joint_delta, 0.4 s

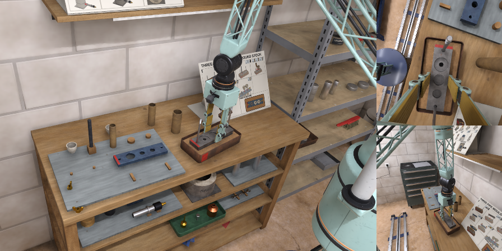R joints -23 47 125 -1 7 -76, 600 243 71, 1 0 -100, 99 17 1, 57. Torso joints 235. Camera -273 1015 947, 65 -47 -59, -51 -85 11

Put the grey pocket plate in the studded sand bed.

R500500499499503500490
